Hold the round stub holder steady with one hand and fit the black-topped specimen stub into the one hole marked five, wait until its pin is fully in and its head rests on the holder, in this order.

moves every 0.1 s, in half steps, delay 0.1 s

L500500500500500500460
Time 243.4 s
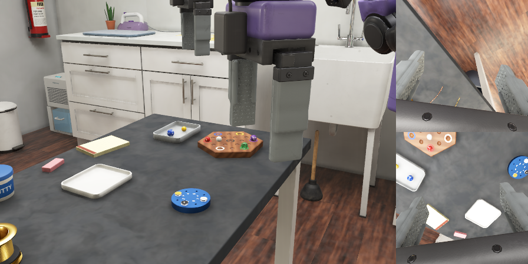C519 R498527447500600500526500403094e577453468 L515535342500600500526500403094e597461346

R501504498500506498500 L497500505500502500460
R502510491501514496500 L493502514500506500460
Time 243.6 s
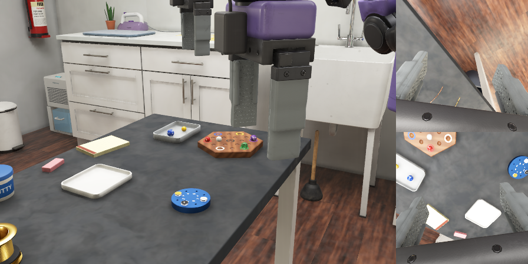C519 R498527446500600500526500403094e577453468 L515535342500600500526500403056e597461346

R506526480501532487500 L481508531499516502464
R509544469503552479500 L469514553499526504500
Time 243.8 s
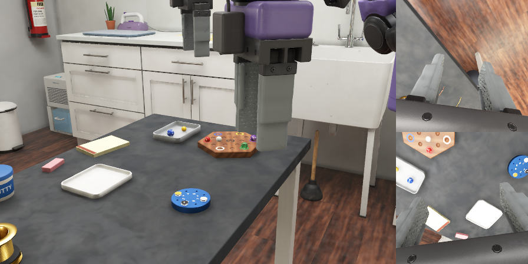C519 R498527446501600500522500402094e577453468 L515535344500600500524500403033e597461346

R513558458501568469500 L458520567499536506500
R513564452499576463500 L454526577499538506500
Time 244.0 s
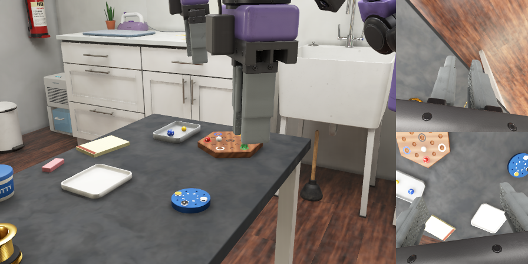C519 R499532442510600500502499400094e572456463 L511537349498600500514500401020e594463348

R512568448495580460500 L455530579499540506500
R512568446490580459500 L457532580500540508500
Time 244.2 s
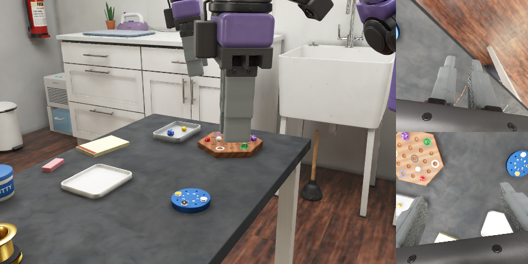C519 R500536439518598497485500401094e570458462 L509538354497600500506500400020e593464349

R510566446484580459500 L457534580502540508500
R507564445478580460500 L459538578502540508500
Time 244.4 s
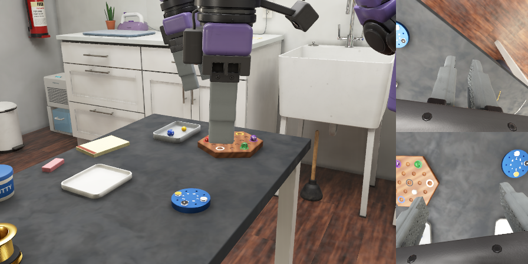C519 R501542435527596489463500407094e565462460 L505541360495600500495500400020e590467352

R505564443472582461500 L460544575502540508500
R501566442467582465500 L462548575502542508500
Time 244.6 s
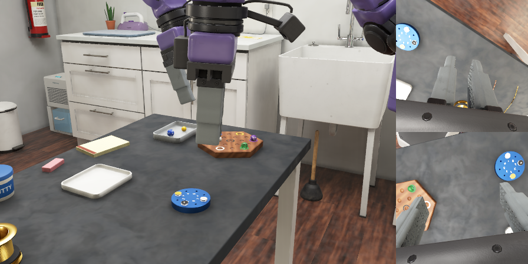C519 R502549429535590473439500421094e558467462 L501545368493600501481500402020e586471355

R499564443464582468500 L466552574502542508500
R495564444461582472500 L468556571502540508500
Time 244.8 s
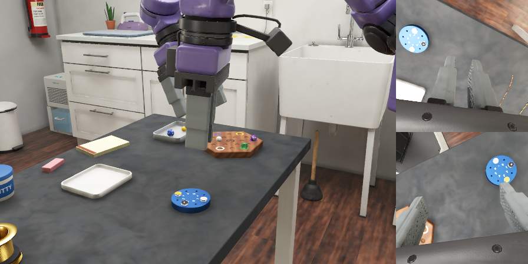C519 R502553425536585461426500433094e556469464 L499548373491600503472500404020e584473355

R491562445457582475500 L471562569504540507500
R488564447452582481500e478522555 L472564564504540507500
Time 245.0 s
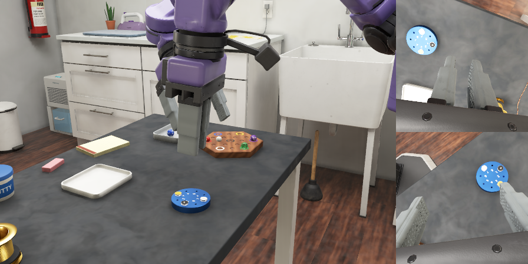C519 R501559420529575440410500456094e553472469 L496554380490599504458500409020e580479358

R482562449450582487500e478528565 L475570561503540505500
R479562454449582494500e475540578 L479572558503540505500e468560505
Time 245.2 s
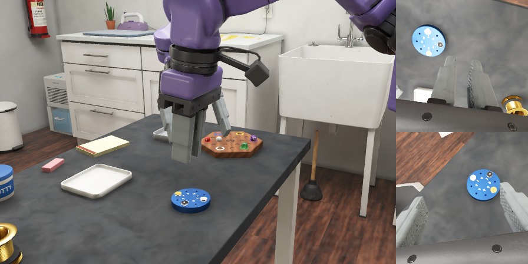C519 R500564415517564425403500478094e551474474 L493559385489599507448500414020e578483360

R478558460454576497500e473550587 L483570551503538505500e473560500
R480550470459566501500e473560587 L487562542503532505500
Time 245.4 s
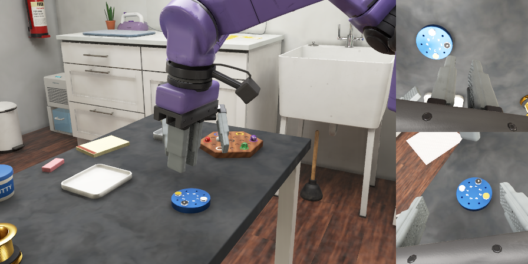C519 R498569411500552415400500500094e549478480 L492565390489599509439500421020e575488360

R485538479470550503500 L490548529503524505500
R491526488481536505500 L494534520503516503500
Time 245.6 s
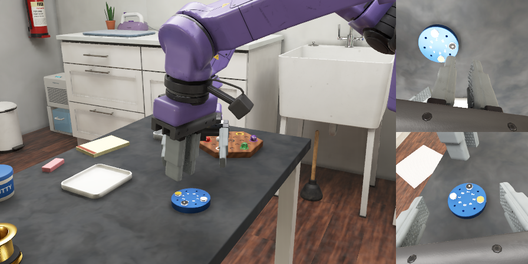C519 R496572409489545412401500513094e548480484 L491569392488599510434500425020e574490360

R496516493488522503500 L498520511502510501500
hold
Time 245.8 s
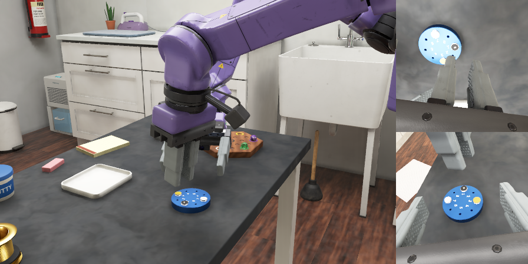C519 R496574408478540411403500524094e546485490 L491572394488599512430500428020e573493360

hold
hold
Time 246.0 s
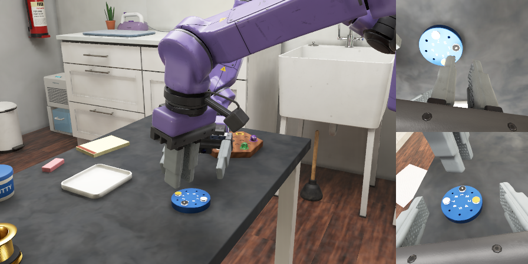C519 R496575408477539411403501525094e546486491 L491572394488599512430500429020e573494360

L500500500
hold
R500500498
R501508494 L499504504
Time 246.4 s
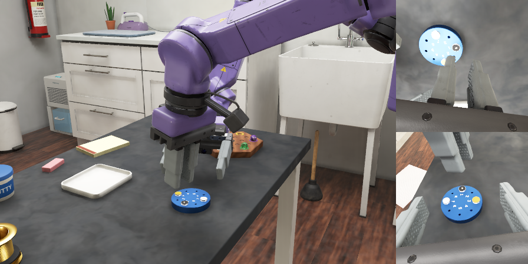C519 R496575408477539411403500526094e546486491 L491572394488599512430500429020e573494360

R501518485 L499506506
R500530473 L500512510
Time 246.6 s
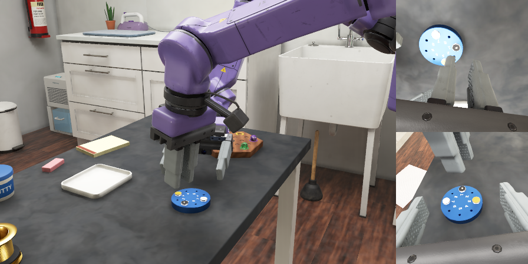C519 R496576407477539411403500525094e545487490 L491573394488599512430500429020e573494361

R500536465 L501516512
R499534461 L499520513
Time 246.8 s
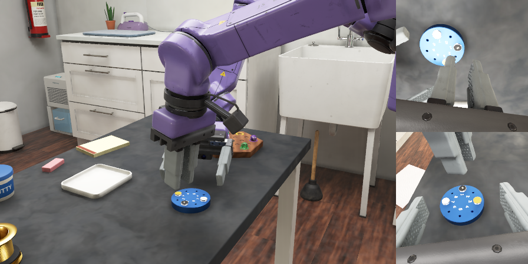C519 R495578406477539411403500525094e545488490 L491574395488599512430500429020e573495361

R498528466 L498520511
R498518474 L499516506e497514497
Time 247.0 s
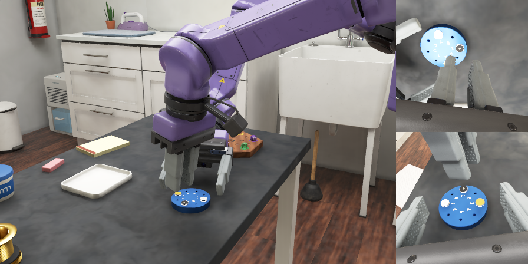C519 R495581402477539411403500525094e542492487 L491576396488599512430500429020e572496362

R498512482 L501512504e498510492
Le497508488
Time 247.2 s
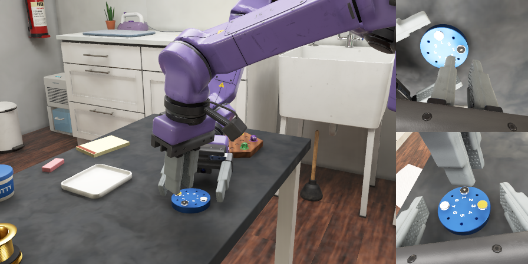C519 R495582400477539411403500525094e542493486 L491577397488599512430500429020e572497362

R499502496
hold
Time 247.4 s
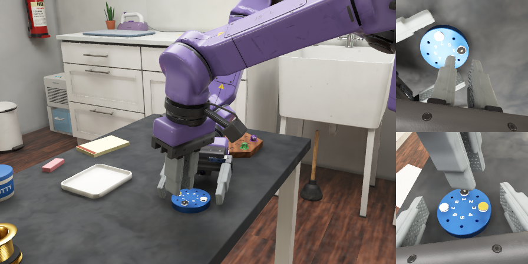C519 R495583399477539411403500525094e541494485 L491577397488599512430500429020e572498361

hold
hold
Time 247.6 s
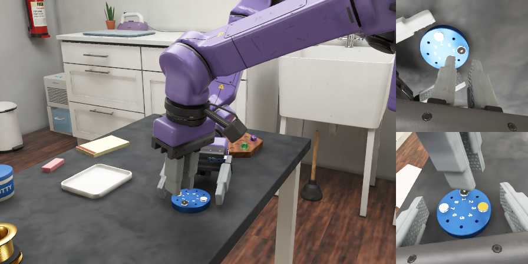C519 R495583399477539411403500525094e541494485 L491577397488599512430500429020e572498361

R500500500500502502470 L500510502500502502500
R502500500 L501518504
L503524505
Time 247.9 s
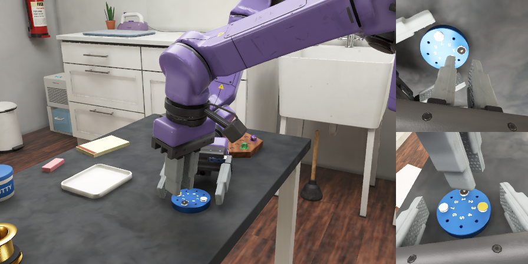C519 R495583399476539411403500526086e541494485 L491578397488599512430500429020e572498361

L501522504
L500516502
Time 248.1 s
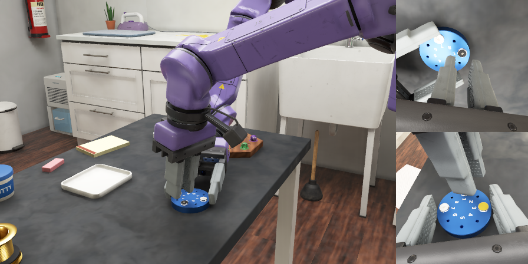C519 R495583399476539411403499526069e541494485 L491580397488598512429500429020e571499361

R500500500500500500494
hold
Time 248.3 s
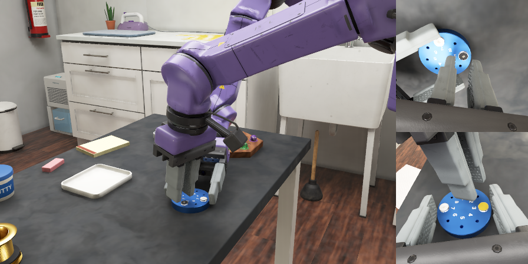C519 R495583399476539411404500526069e542494485 L491581398488598512429500429020e571500361

hold
hold
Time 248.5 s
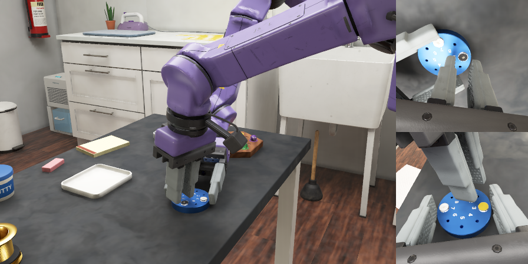C519 R495583399476539411404500526069e541494485 L491582398487598512429500429020e571500361

L502504500
L502508501500498498500
L502510500
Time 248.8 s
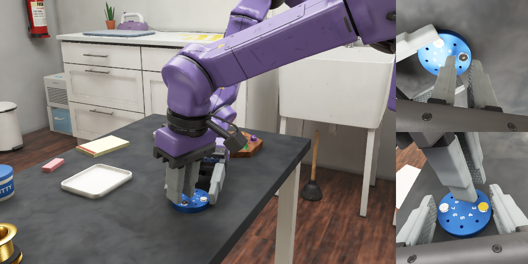C519 R495583399476539411404500526069e541494485 L491582398488598512429500429020e571500361

L500510502
L500508500
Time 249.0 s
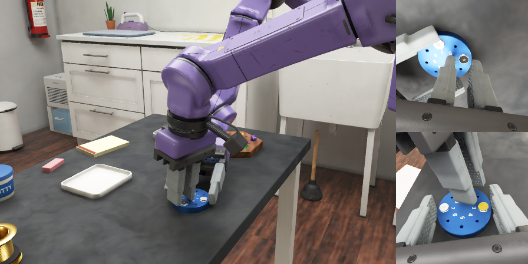C519 R495583399476539411403500526069e541494485 L491583398488599512430500429020e571501361

L500506500
hold
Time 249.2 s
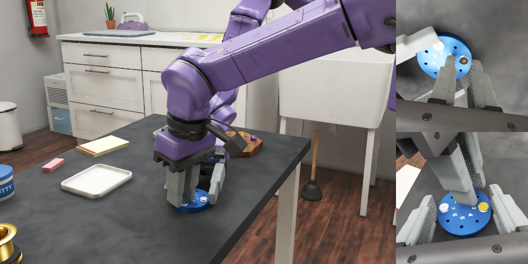C519 R495583399476539411403500526069e541494485 L491584398488599512430500429020e571501361

hold
hold
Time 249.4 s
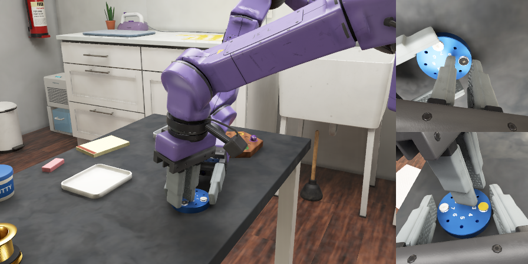C519 R495583399476539411404500526069e541494485 L491584398488599512430500429020e571501361

L500502500
L500504500
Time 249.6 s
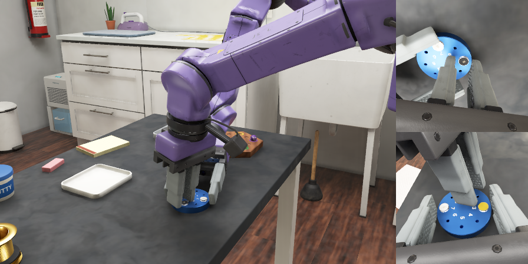C519 R495583399476539411404500526069e541494485 L491584398488599512430500429020e571501361

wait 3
L500504500500500500489
hold
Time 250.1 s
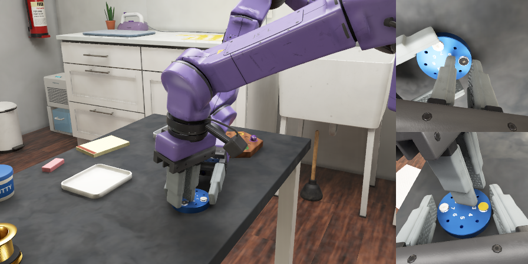C519 R495583399476539411404500526069e541494485 L491584398488599512430500429020e571502361

hold
hold
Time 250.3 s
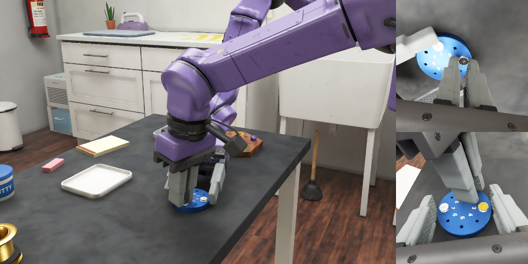C519 R495583399476539411404500526069e541494485 L491584398488599512430500429012e571502361

L500502500
L500498500500500500496
L500492500
L500484500
L502478501
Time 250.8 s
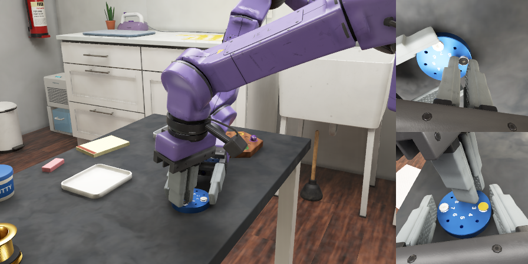C519 R495583399476539411403500526069e541494485 L491583398488599512430500429012e571501361

L505476505
L512480516
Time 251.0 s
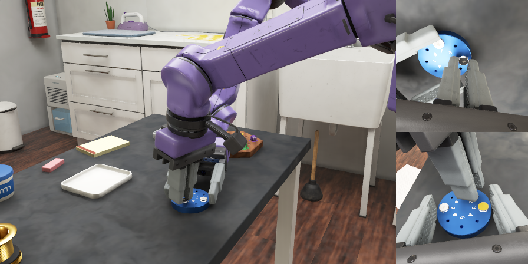C519 R495583399476539411403500526069e541494485 L491582398488599512430500429012e571500361

L518484531e505484505
L521492544e503492505
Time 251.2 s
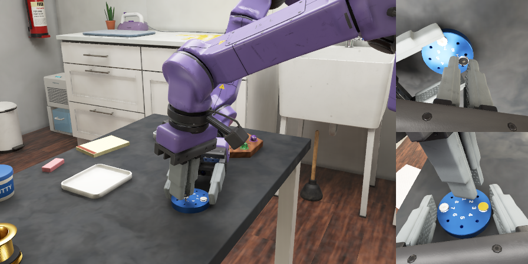C519 R495583399476539411403500526069e541494485 L492580399488599512430500429012e572498362

L523498552e502498508
L520502549500502500500e500502508
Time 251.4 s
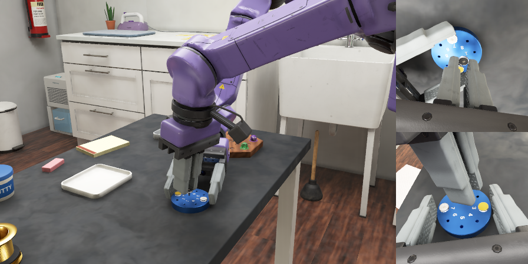C519 R495583399476539411404500526069e542494485 L494579403488599512430500429012e572497362

L516502539e500502510
L508502527e502502510
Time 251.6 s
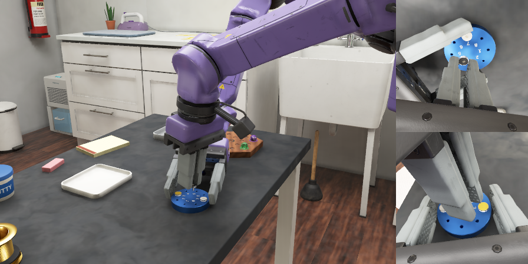C519 R495583399476539411404500526069e541494485 L495579407488599512430500429012e572498363

Le501502506
L501500506
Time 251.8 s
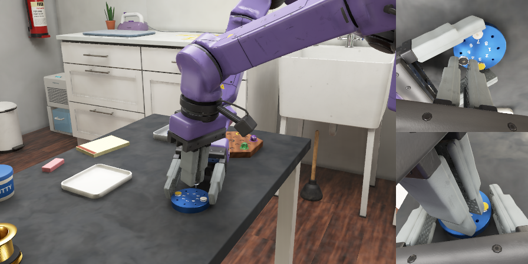C519 R495583399476539411404500526069e541494485 L496579408488599512429500429012e572498363

hold
hold
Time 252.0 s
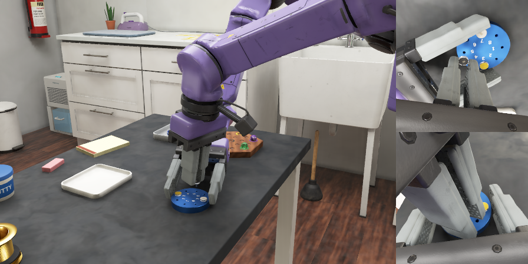C519 R495583399476539411404500526069e541494485 L496579409488599512429500429012e572498364

L500504498
L500508498e496510493
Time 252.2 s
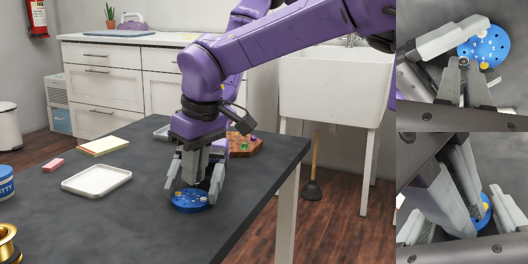C519 R495583399476539411404500526069e541494485 L496579409488599512429500429012e572498364

L500510498e496512491
L500508500e498510490
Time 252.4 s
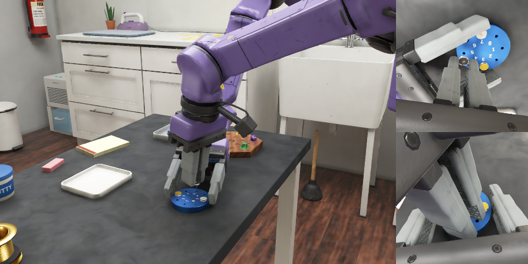C519 R495583399476539411404500526069e541494485 L496580409488599512429500429012e572498364

L500506500e499506494
Le499504496
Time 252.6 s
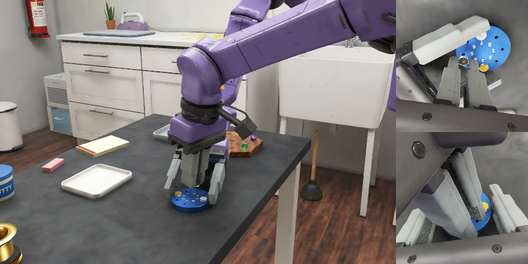C519 R495583399476539411404500526069e541494485 L496581409488599512429500429012e571500363

hold
hold
